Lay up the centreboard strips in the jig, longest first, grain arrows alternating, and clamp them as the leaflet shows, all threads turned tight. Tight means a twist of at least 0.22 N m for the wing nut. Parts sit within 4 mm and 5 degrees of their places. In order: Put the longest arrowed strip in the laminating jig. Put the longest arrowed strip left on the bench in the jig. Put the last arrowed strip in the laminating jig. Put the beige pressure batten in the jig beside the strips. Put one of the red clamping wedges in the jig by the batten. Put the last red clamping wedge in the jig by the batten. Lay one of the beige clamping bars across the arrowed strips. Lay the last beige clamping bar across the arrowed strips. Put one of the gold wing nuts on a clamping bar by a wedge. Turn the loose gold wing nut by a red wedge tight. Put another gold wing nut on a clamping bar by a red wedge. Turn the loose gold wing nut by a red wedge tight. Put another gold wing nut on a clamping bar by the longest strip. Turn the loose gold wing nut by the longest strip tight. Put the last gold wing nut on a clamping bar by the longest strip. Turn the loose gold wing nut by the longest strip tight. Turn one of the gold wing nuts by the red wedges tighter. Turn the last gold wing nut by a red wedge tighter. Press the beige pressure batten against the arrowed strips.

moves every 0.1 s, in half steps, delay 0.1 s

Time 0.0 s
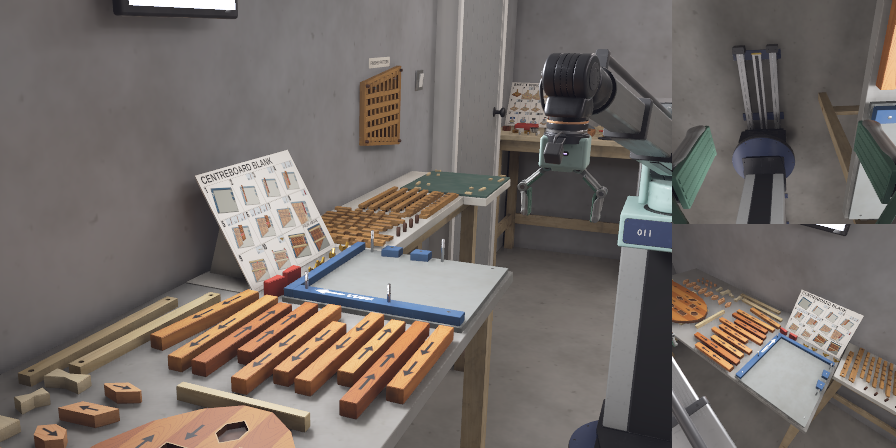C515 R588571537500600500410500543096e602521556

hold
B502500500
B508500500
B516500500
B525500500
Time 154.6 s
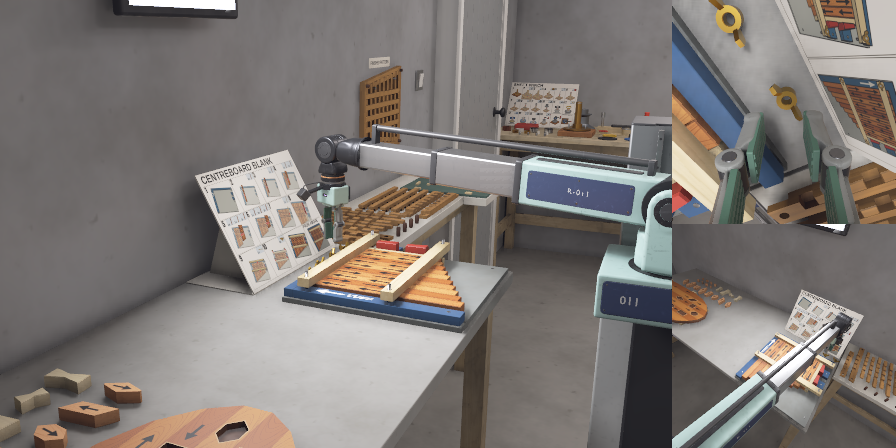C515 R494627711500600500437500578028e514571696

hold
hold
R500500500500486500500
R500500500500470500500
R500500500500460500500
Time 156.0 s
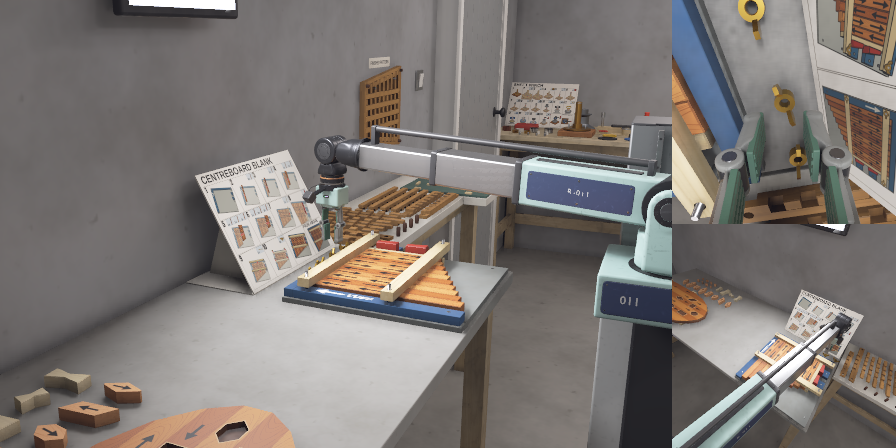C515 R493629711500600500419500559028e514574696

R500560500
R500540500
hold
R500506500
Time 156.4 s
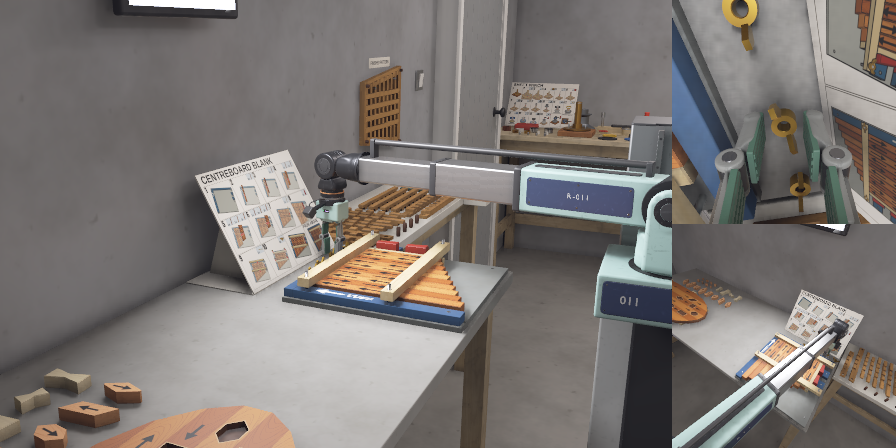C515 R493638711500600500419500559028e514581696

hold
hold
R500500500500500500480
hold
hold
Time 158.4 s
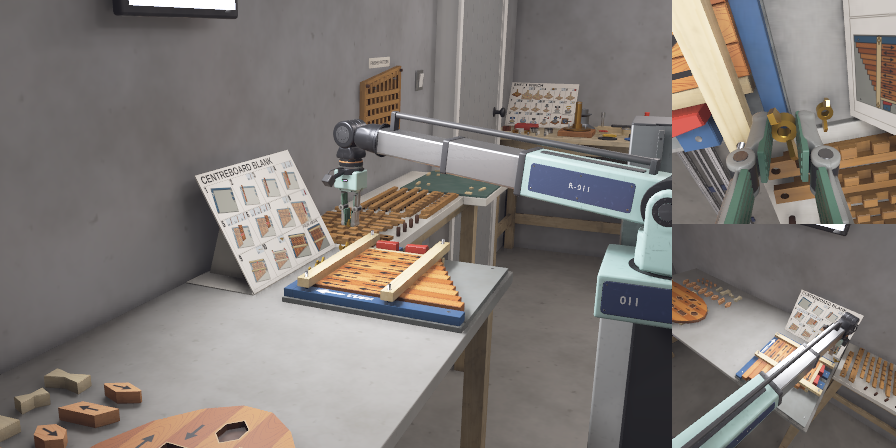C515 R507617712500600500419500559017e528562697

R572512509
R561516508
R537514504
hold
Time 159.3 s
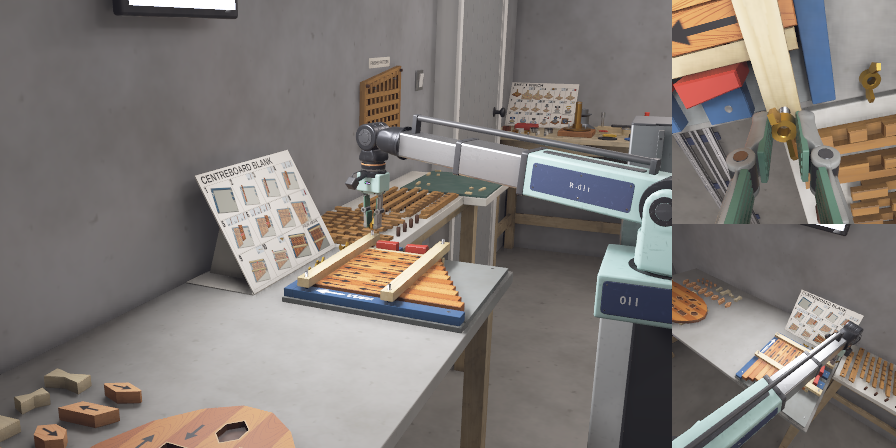C515 R520619714500600500419500559017e539564698

R499510502
R500512500
R500514500
R500514500
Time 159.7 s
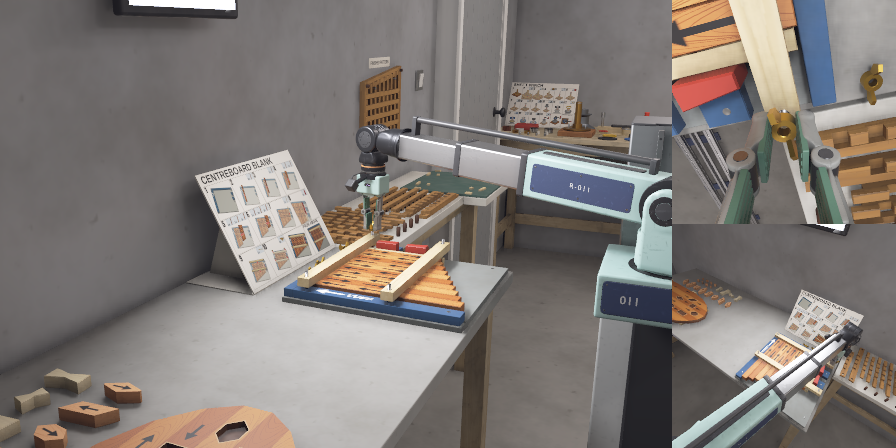C515 R520621714500600500419500559017e539566698

R500512500500524500500
R500508500500566500500
R500504500500604500500
R502502501500626500500
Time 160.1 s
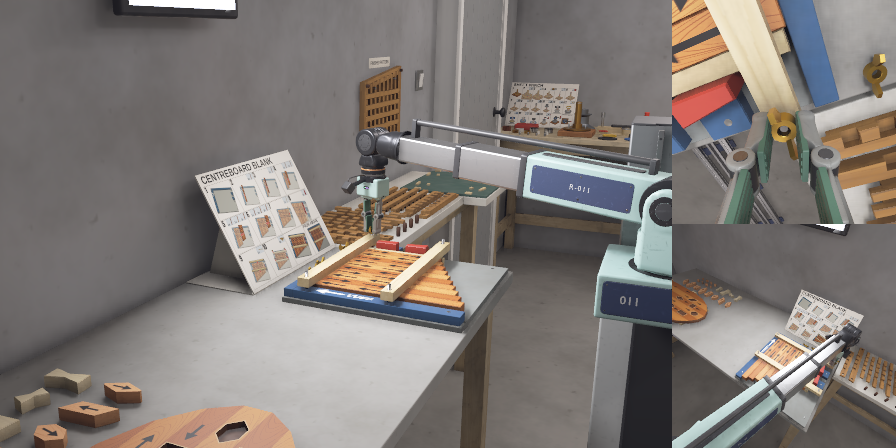C515 R520623714500600500441500580017e539567698

R502502501500634500500
R502502501500636500500
R502502501500636500500
R500502500500636500500
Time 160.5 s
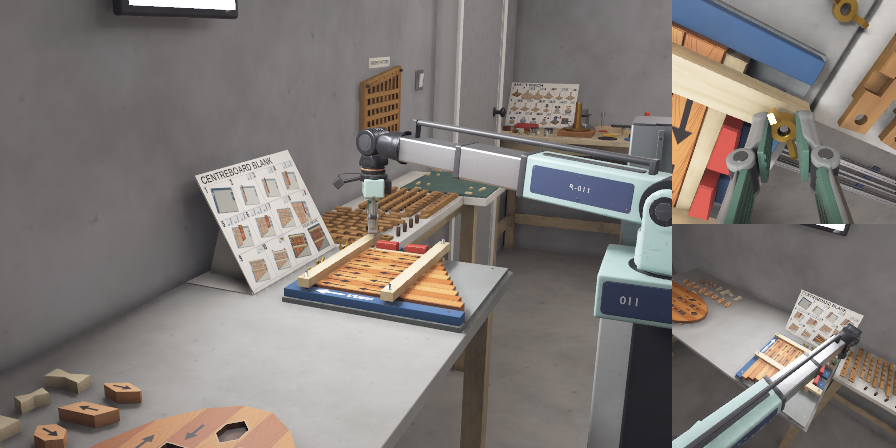C515 R520623714500600500515500599017e539567698

R500502500500636500500
R500504500500636500500
R500504500500636500500
R500504500500636500500
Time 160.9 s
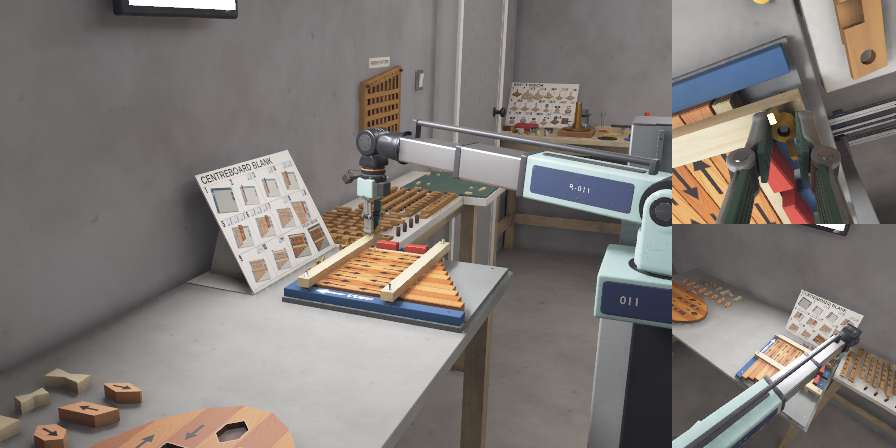C515 R520623714500600500581500558017e539567697

R500504500500638500500
R500504500500638500500
R500504500500612500500
R500502500500570500500
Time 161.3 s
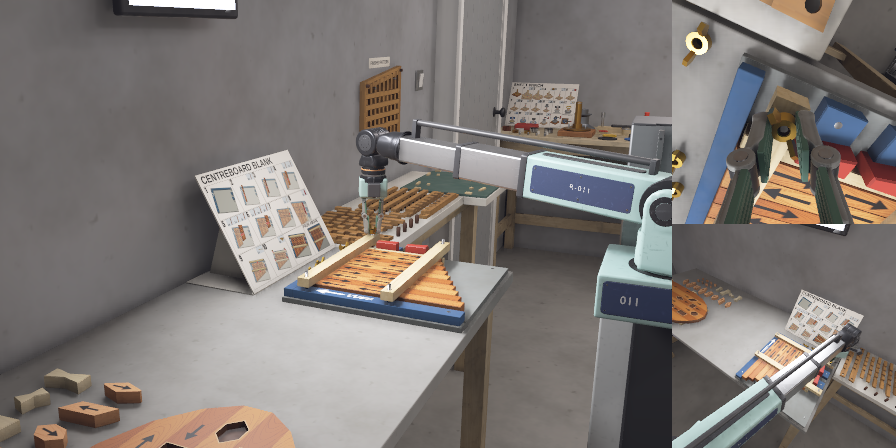C515 R520623714500600500599500485017e539567697

hold
hold
hold
hold
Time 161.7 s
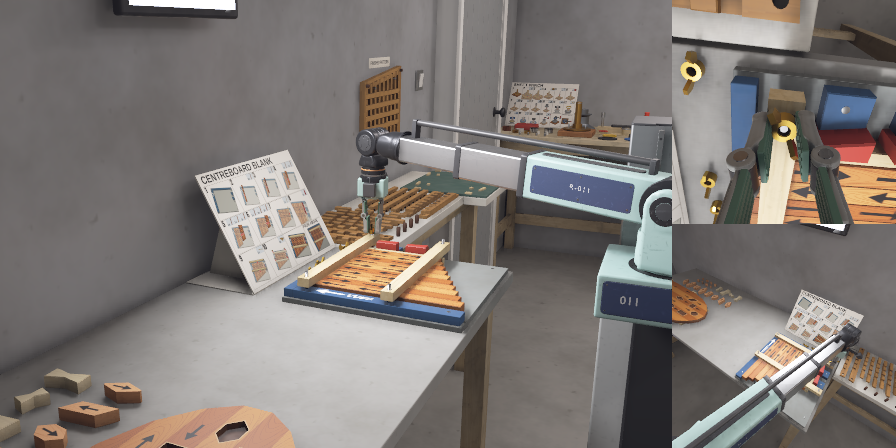C515 R520623714500600500596500471017e539567697

R500504500500500500511
hold
hold
hold
R500494500
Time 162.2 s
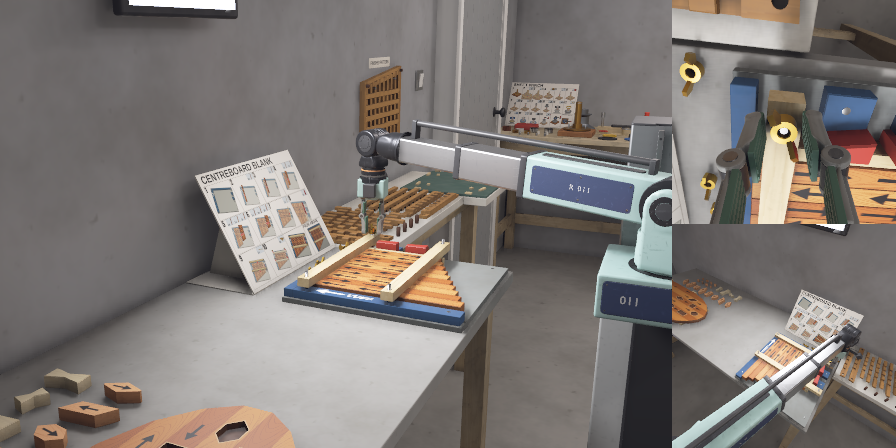C515 R520623714500600500596500471028e539568697

R500476500
R497458500
R482458506
R467470509
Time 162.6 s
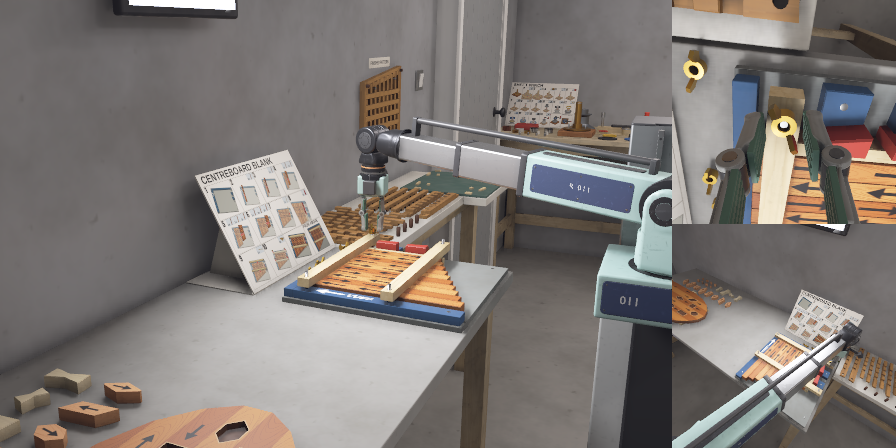C515 R520619714500600500596500471028e538563698

R468486511
R481494505
hold
hold
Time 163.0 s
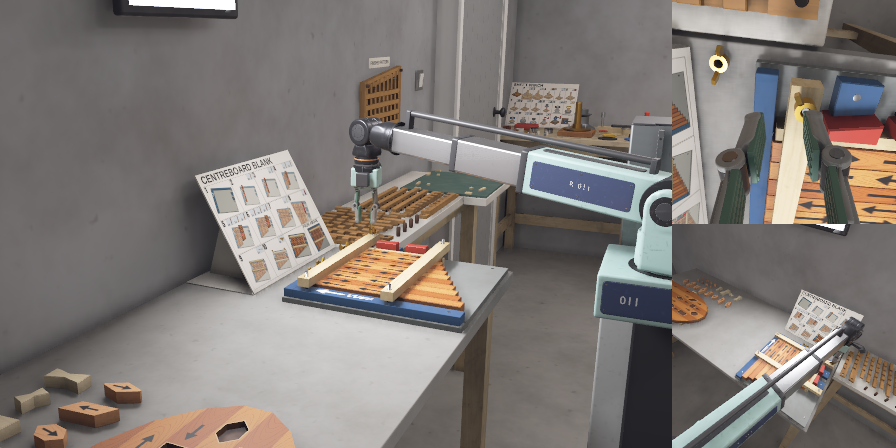C515 R515616715500600500596500472028e534561699

hold
R500500500500500500472
hold
hold
hold
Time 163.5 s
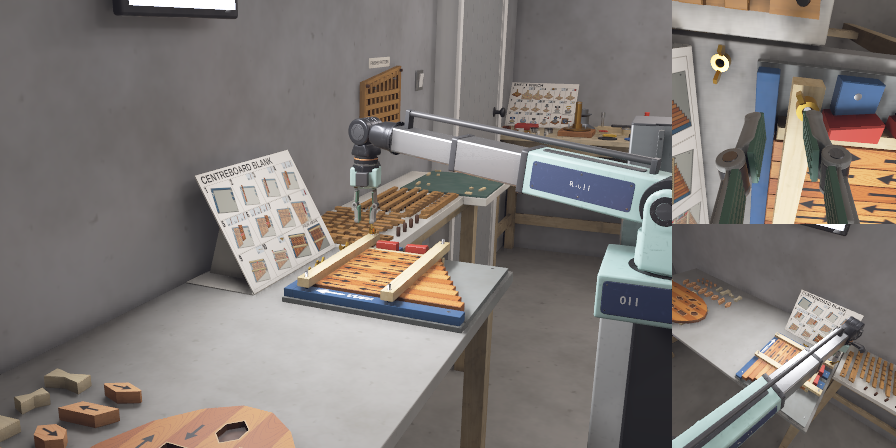C515 R515616715500600500596500472014e534561699

hold
hold
R500504500
R496516502
R492530504
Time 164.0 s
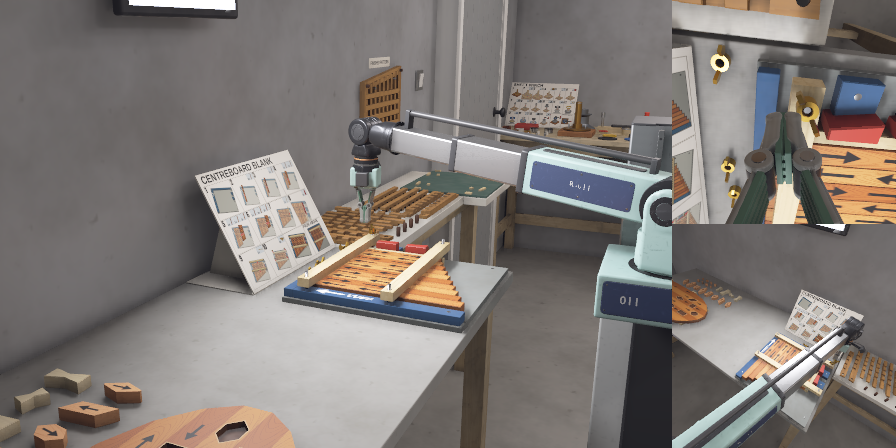C515 R515616715500600500596500472000e534562699

R492538504
R496534505
R507522523
R520512539
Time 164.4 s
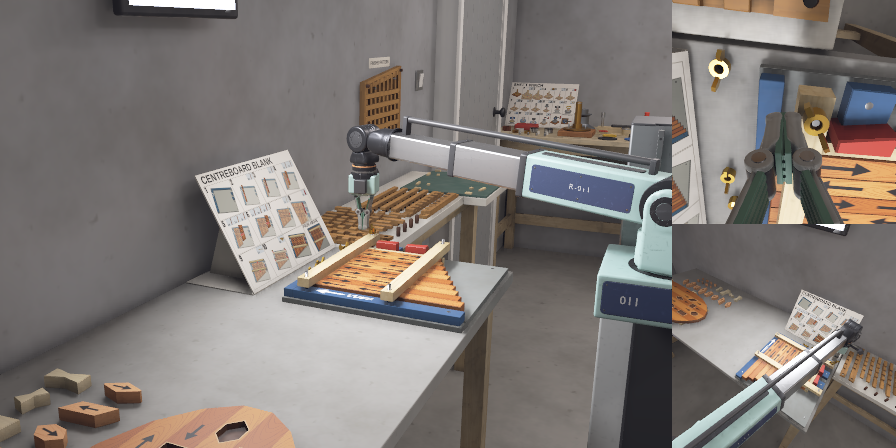C515 R514622716500600500596500472000e533567700

R536504534
R551500510
R563500489
R564500475
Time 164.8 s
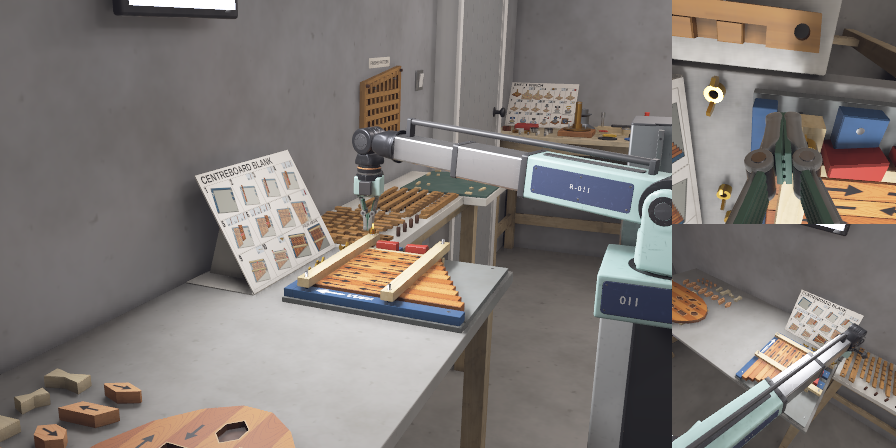C515 R520623721500600500596500471000e540567703

R543500460
R513500446
R487500436
R475500436
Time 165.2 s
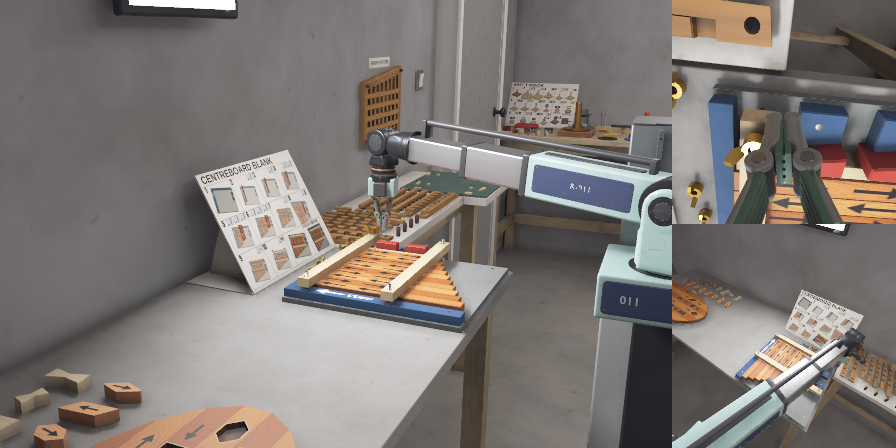C515 R526623714500600501596500471000e545568696

R461500456
R447500486
R436500513
R436500525
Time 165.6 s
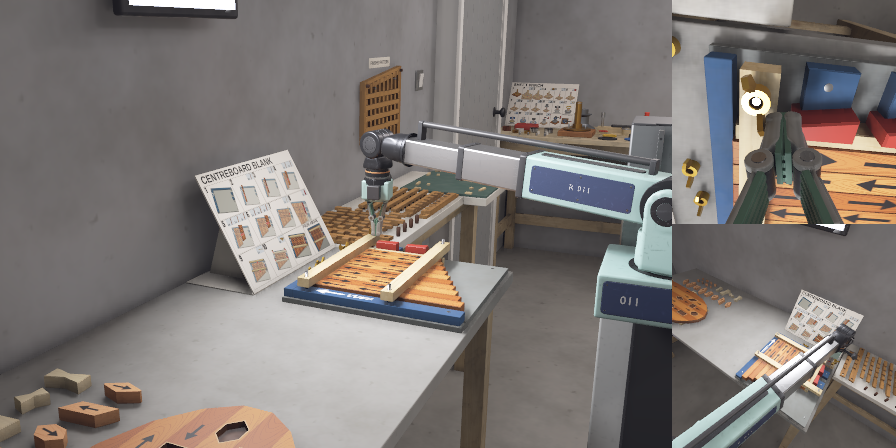C515 R520623708500600501596500471000e538568692

R457500540
R487500554
R513500564
R525500564
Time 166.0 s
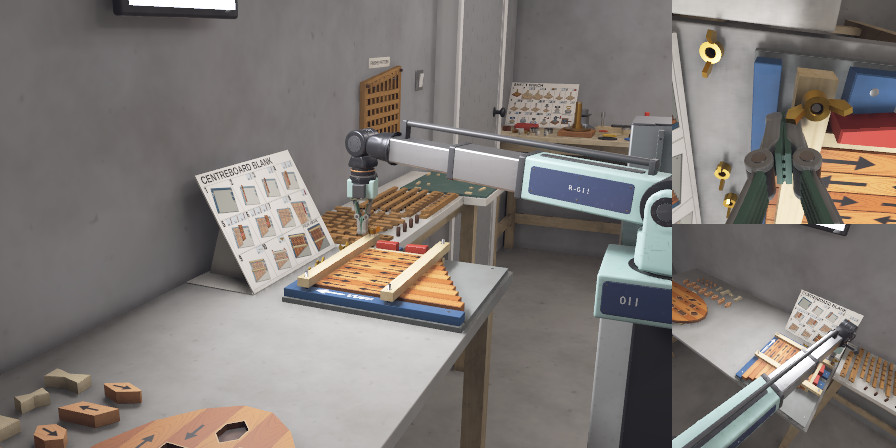C515 R514623714500600500596500472000e533567699

R540500545
R553500514
R564500487
R564500475
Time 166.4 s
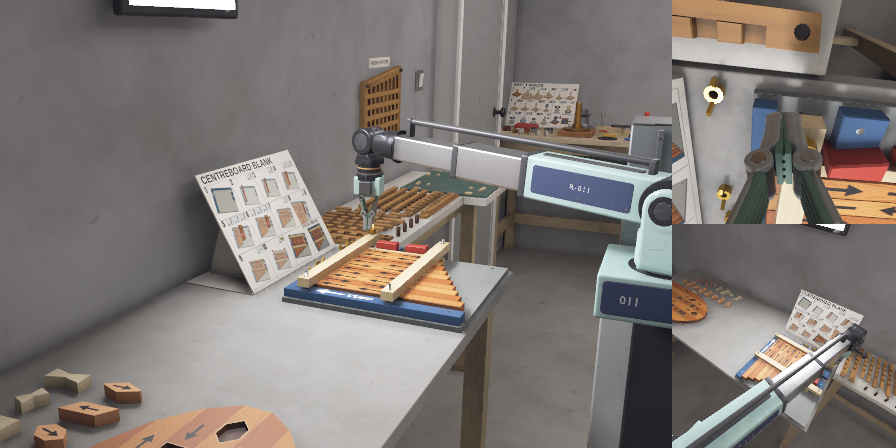C515 R520623721500600500596500471000e540567703

R543500460
R513500446
R487500436
R475500436
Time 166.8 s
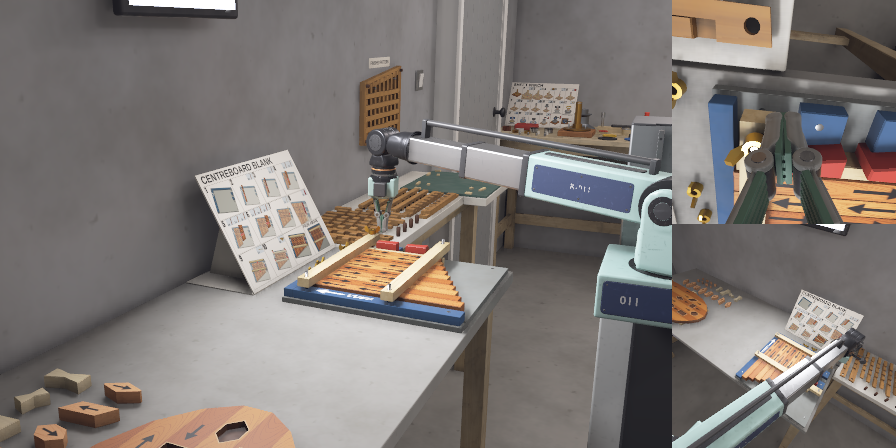C515 R526623714500600501596500471000e545568695

R461500456
R447500486
R436500513
R436500525
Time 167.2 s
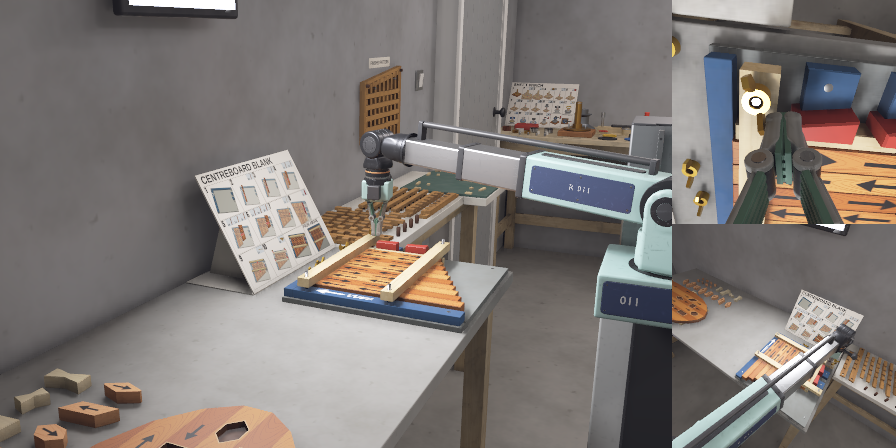C515 R520623708500600500596500471000e538568692

R457500540
R489500552
R513500564
R525500564
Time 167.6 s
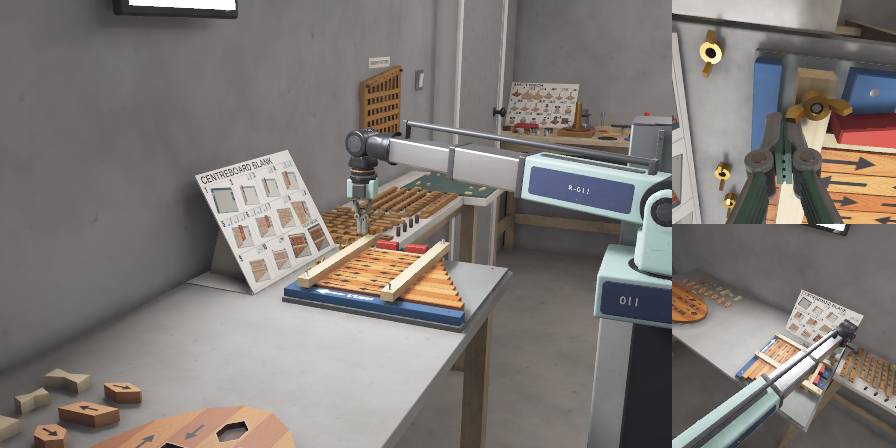C515 R514623714500600500596500472000e533567699

R540500545
R554500513
R564500487
R564500475
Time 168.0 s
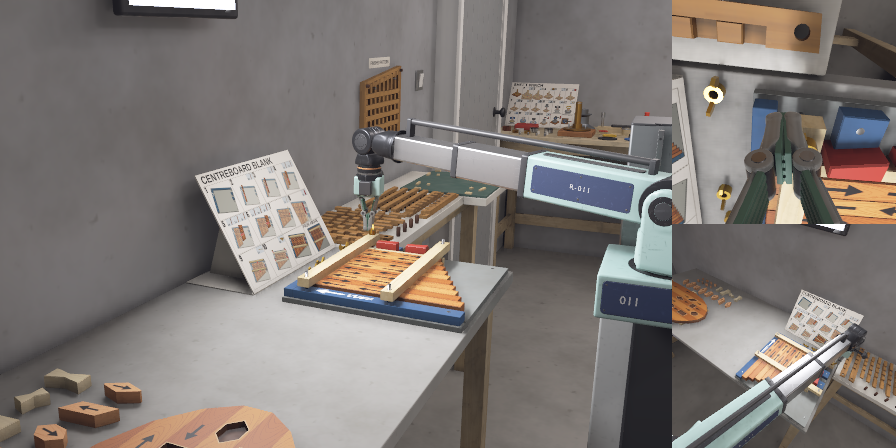C515 R520623721500600500596500471000e540568703

R541500459
R513500446
R487500436
R475500436
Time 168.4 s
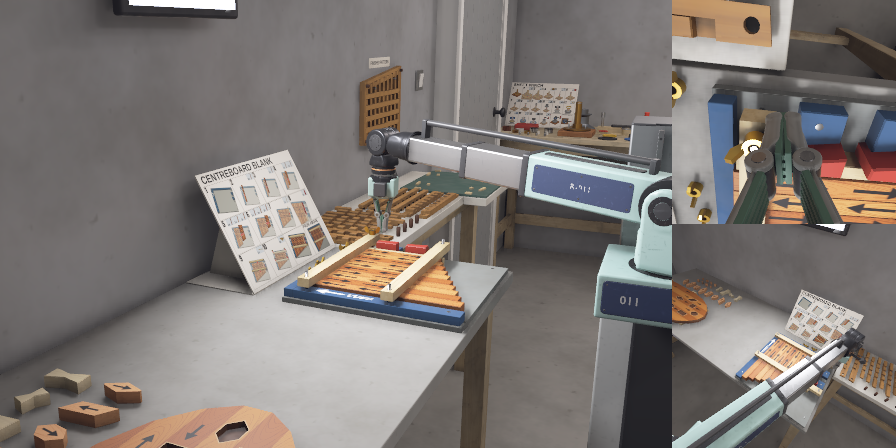C515 R527623714500600501596500471000e545568695

R460500457
R446500487
R436500513
R436500525
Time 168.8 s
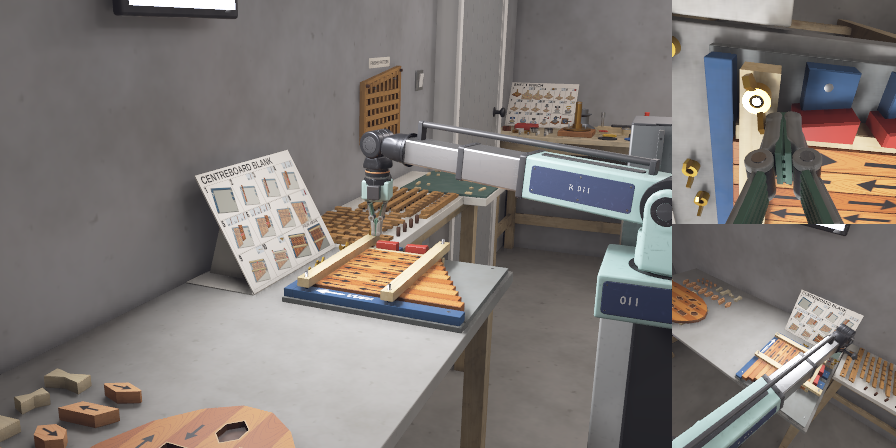C515 R520623708500600500596500471000e538568692

R457500540
R487500554
R513500564
R527500565
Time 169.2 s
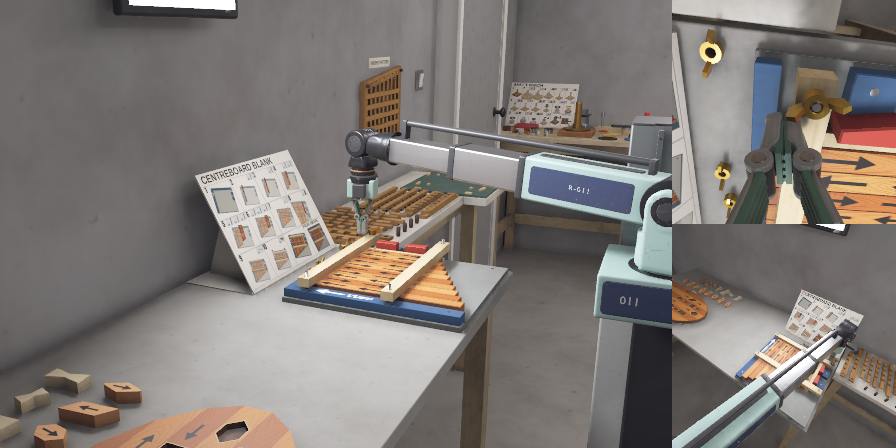C515 R514623714500600500596500472000e533567699

R542500544
R554500513
R564500487
R564500475
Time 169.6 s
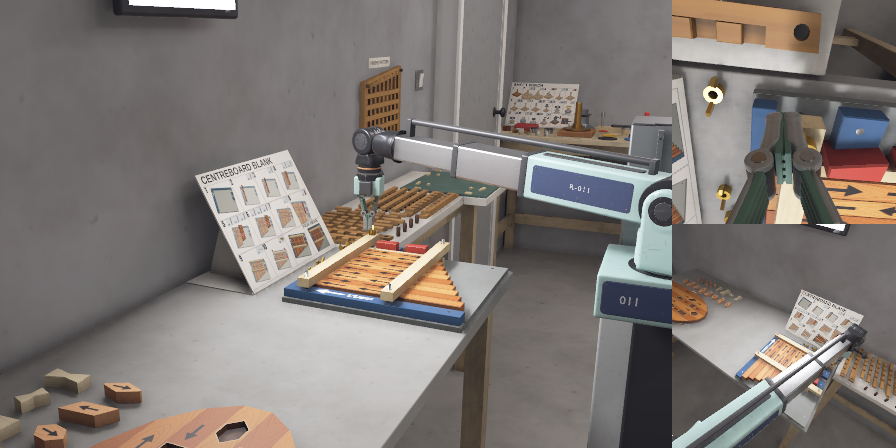C515 R520623721500600500596500471000e540568703

R541500459
R510500446
R486500435
R479496434
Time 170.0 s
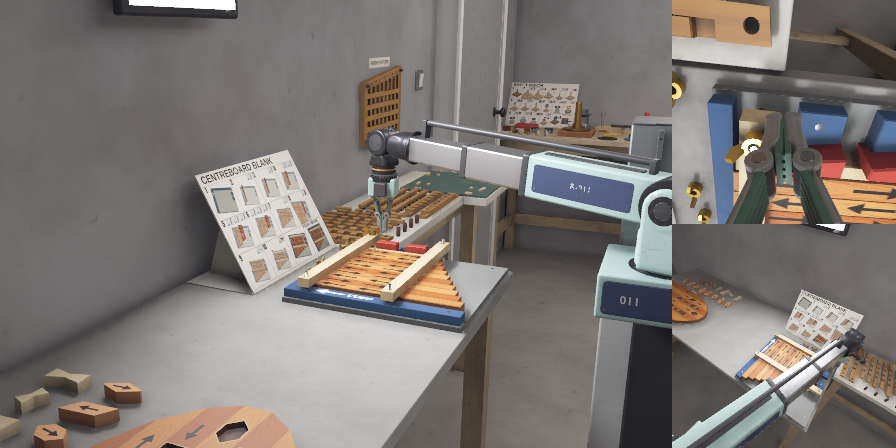C515 R526623714500600501596500471000e545568695

R482478449
R491462472
R498458490
R500466497
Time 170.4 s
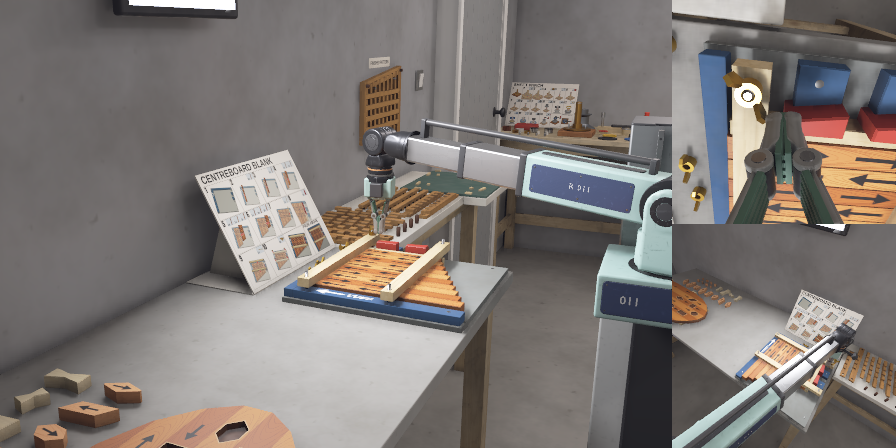C515 R524619706500600501596500472000e543563689

R500480500
hold
hold
hold
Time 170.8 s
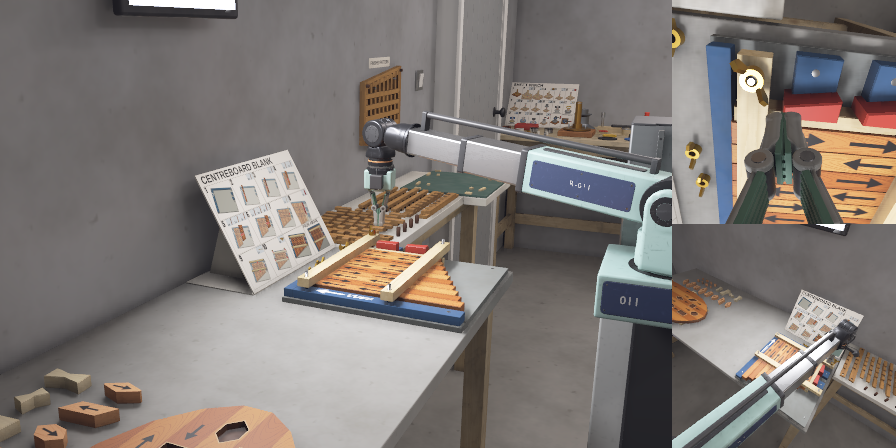C515 R524616706500600500596500472000e543561690

R484496510500506500513
R467492519500512500500
R444492534500522500500
R432494543500528500500
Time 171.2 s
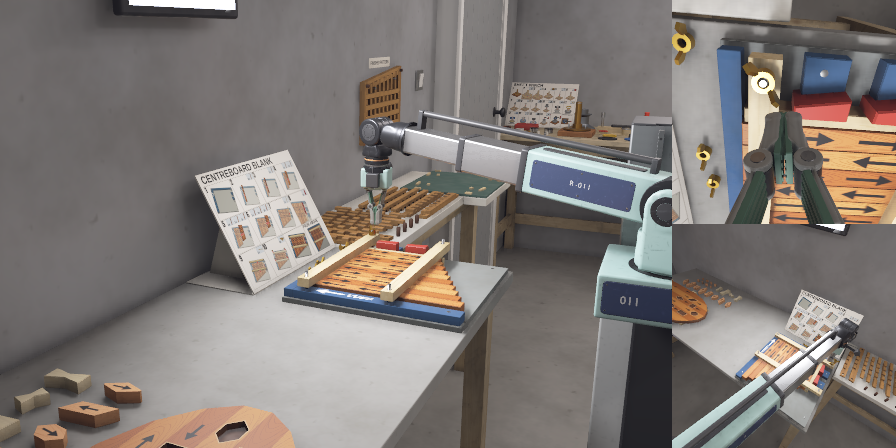C515 R519615709500600500594500466012e538560692

R437498539500526500500
R448500533500520500500
R451504530500520500500
R444512534500522500500
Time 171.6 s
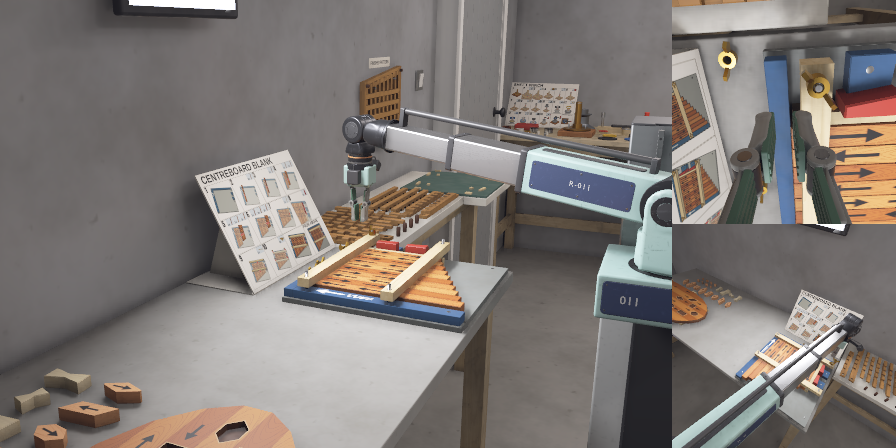C515 R510614715500600500588500453013e529560699

R435536540500526500500
R435558540500526500500
R451566530500520500500
R471560517
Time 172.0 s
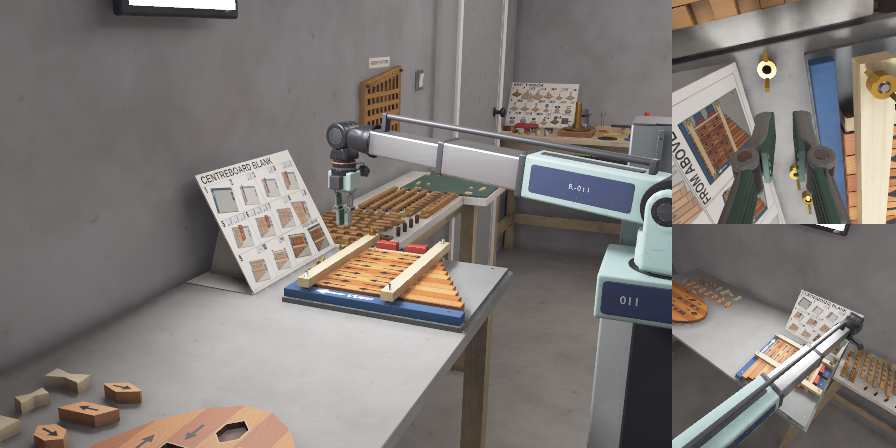C515 R499622721501600500581499441013e518567705

R489540507
R499520502500502503500
R500506500
hold
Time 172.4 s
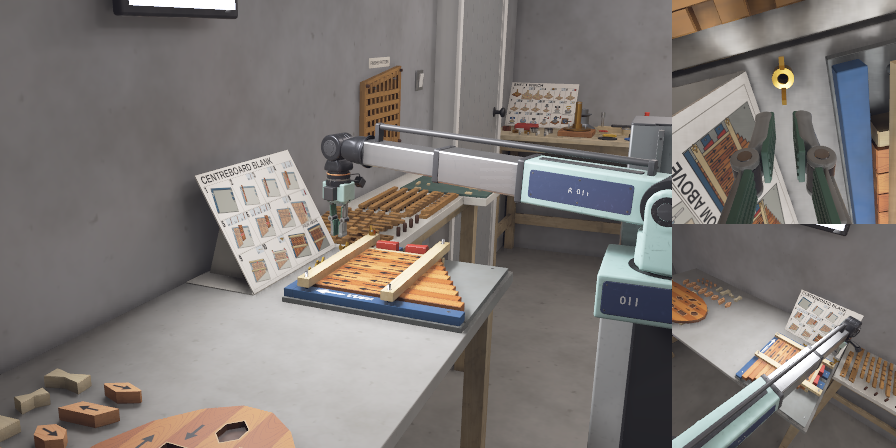C515 R498627722500600500579500439013e517571706

R500500500500500500500
hold
R500512500
R500534500500496500500
R500552500
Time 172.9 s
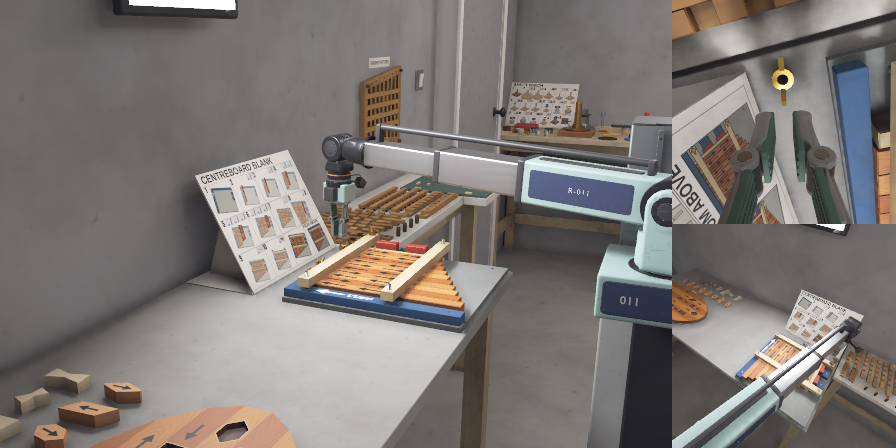C515 R498629722500600500579500439013e517573706

R501558498500496500500
R500546500
R500528500
R500512500
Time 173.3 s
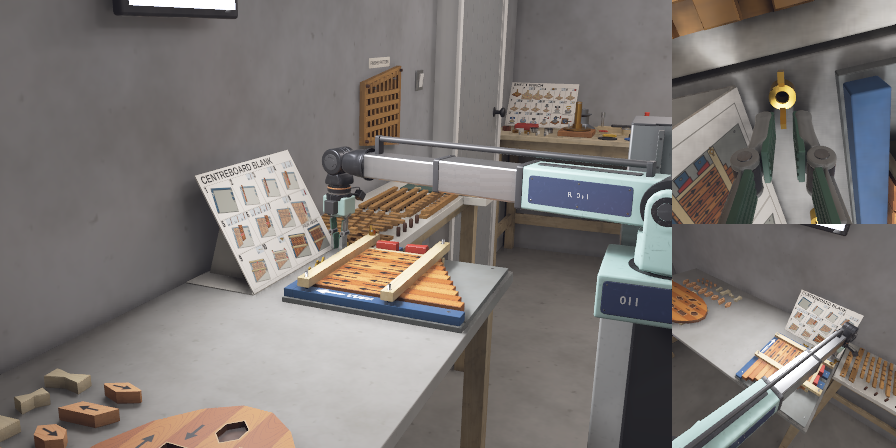C515 R498638722500600500581500441013e517580706

hold
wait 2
R500500500500500500487
hold
hold
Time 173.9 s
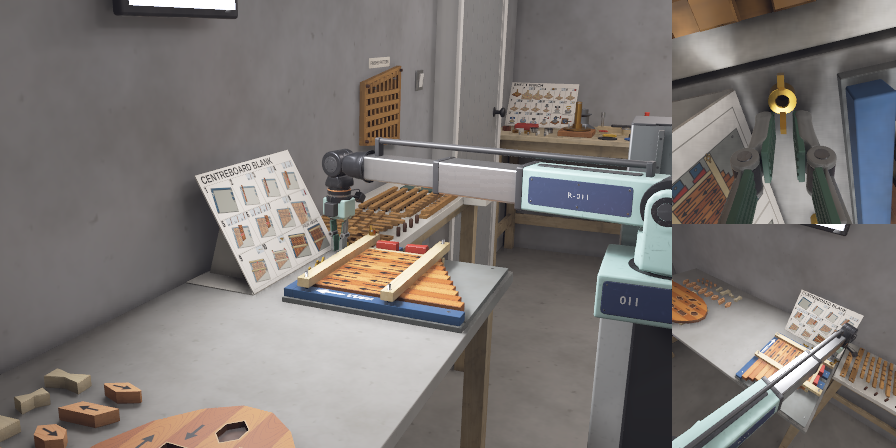C515 R498638722500600500581500441010e517581706

hold
hold
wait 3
R500474500
R504446498500496500500
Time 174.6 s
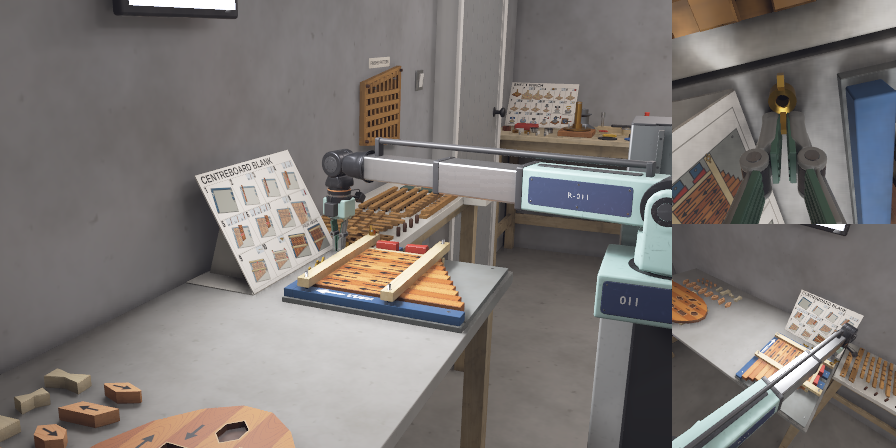C515 R498637722500600500581500441003e517580706

R520408491500486500500
R542386480500470500500
R577388465500446500500
R610410450500424500500
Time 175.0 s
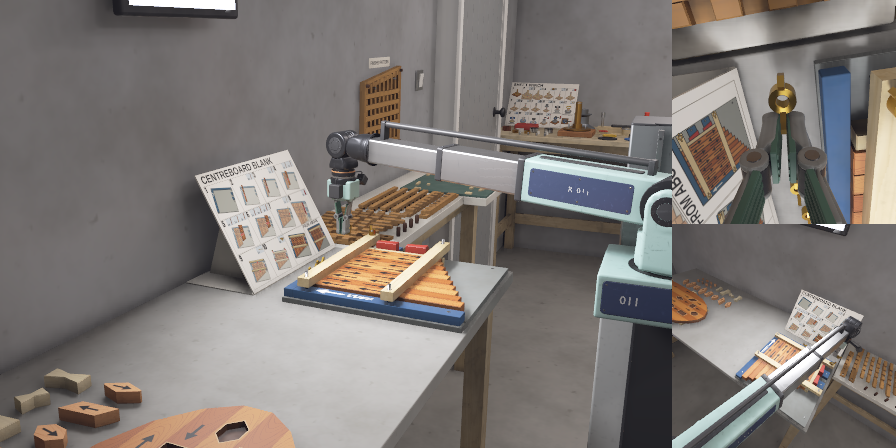C515 R504620719499600500589500454003e523565703

R636446440500408500500
R650472436501400498500
R654492434501396498500
R653498431500392497500
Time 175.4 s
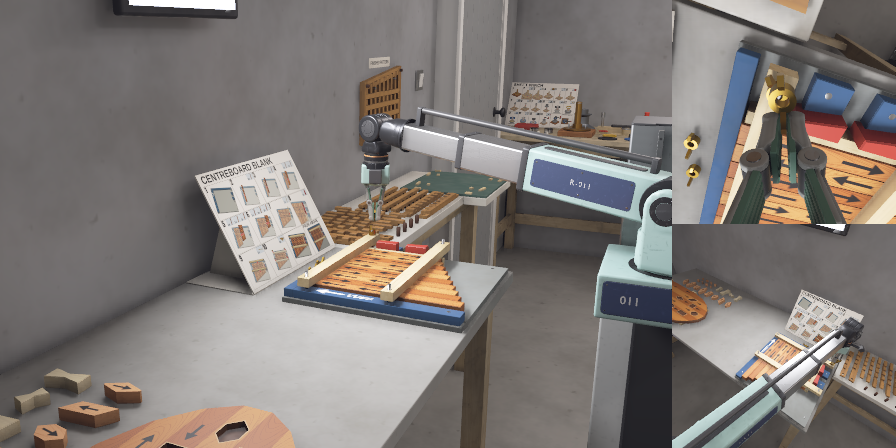C515 R528613709499600500600501508003e547559692

R653502431500392497500
R653506431498392499500
R648512434500396500500
R636518440500404500500
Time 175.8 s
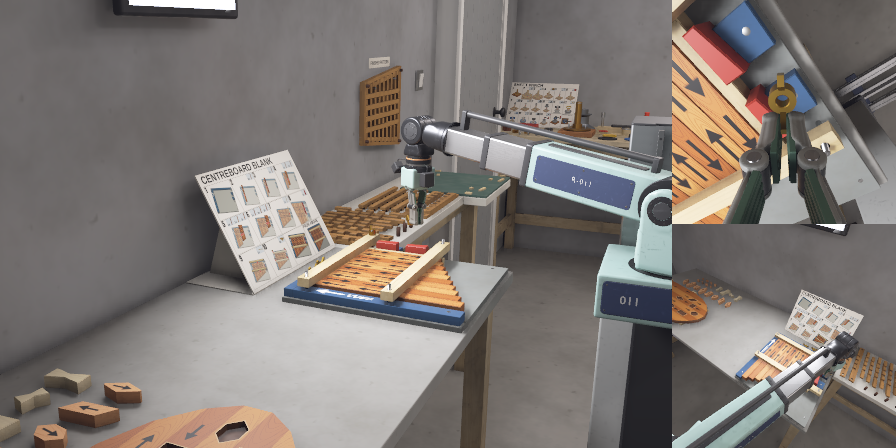C515 R554614697499600500576501565003e572560680

R604524453501426498500
R572528468500450497500
R537522483500472497500
hold
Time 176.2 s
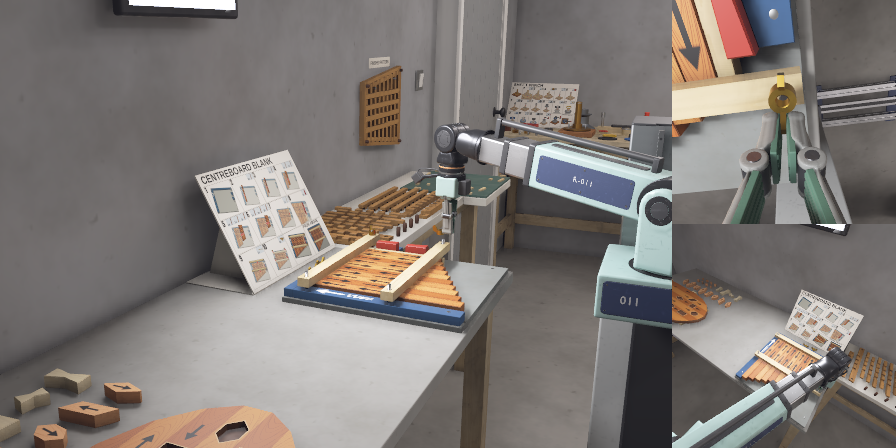C515 R569618691500600500547500588003e585564672

hold
R500500500
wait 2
R500502500
R502504501
R502508501
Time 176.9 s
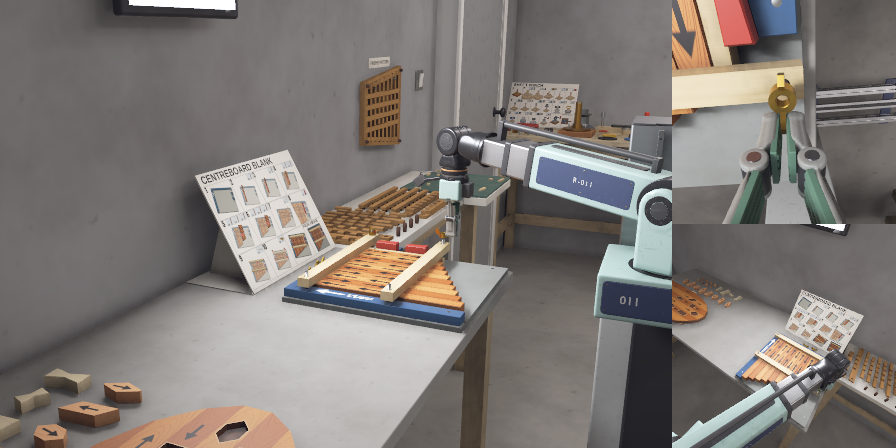C515 R569619691500600500547500588003e586565672

R500510500
R500512500
R500514500
R500514500500504500500
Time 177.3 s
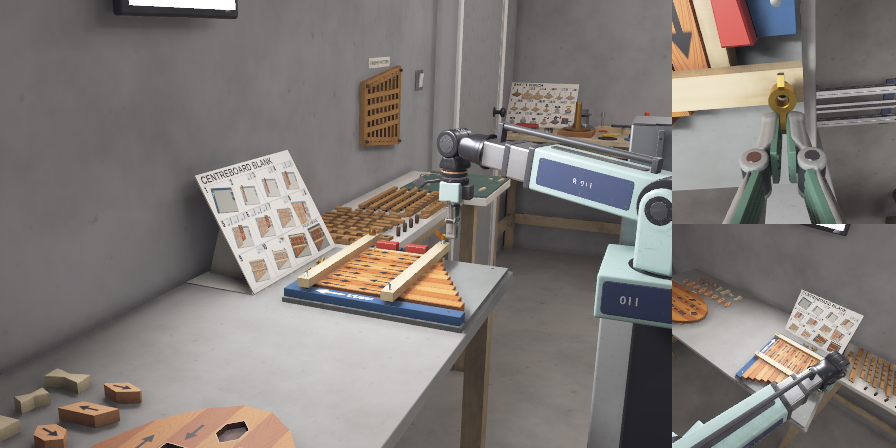C515 R569620691500600500547500588003e586566672

R497510497500524500500
R493506492500548500500
R492502491500566500500
R490502490500574500500
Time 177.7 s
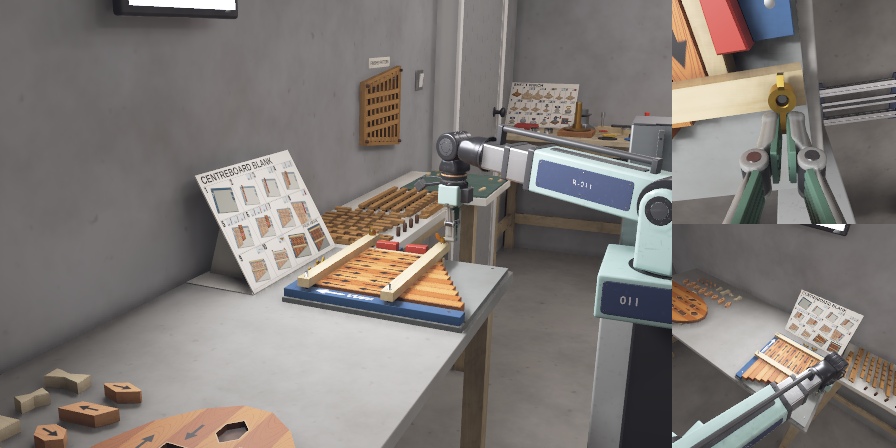C515 R569622690500600500561500580003e585567671

R489502491500576500500
R488502493500576500500
R487502494500576500500
R485502496500576500500
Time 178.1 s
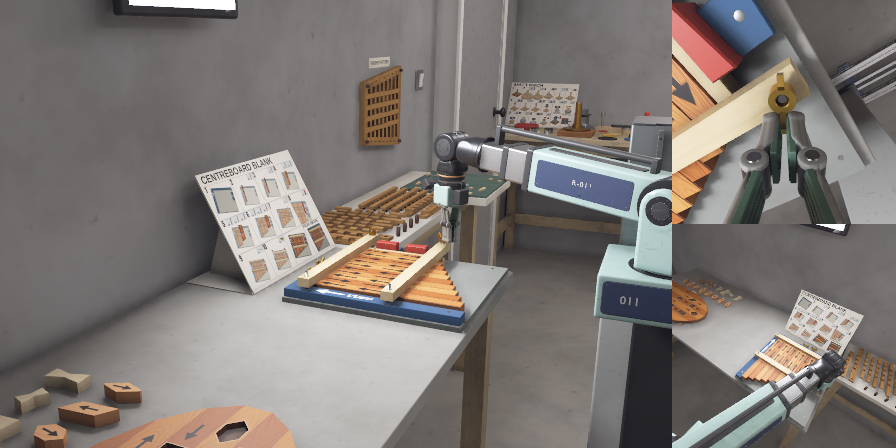C515 R567622688500600500589500546003e583567670

R484502497502576501500
R486502499502576501500
R484502500500576503500
R485502503499576502500
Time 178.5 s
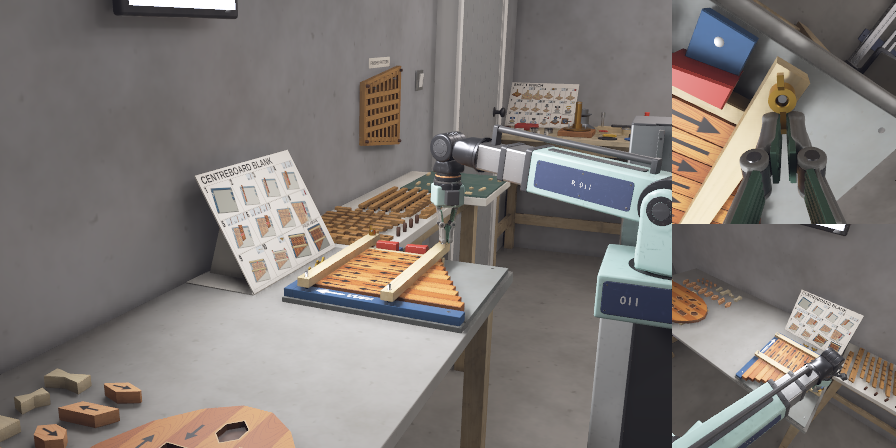C515 R564622688500600500600500498003e581567670

R486502504499576502500
R485502506500576500500
R487502507500576500500
R488502508500576500500
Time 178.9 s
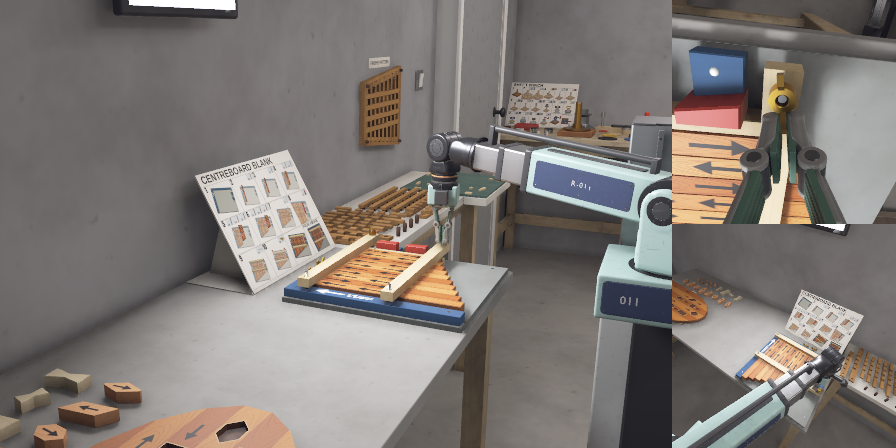C515 R562622688500600500592500461003e579567671

R488502511500576500500
R488502511500576500500
R490502512500576500500
R492502514502576501500
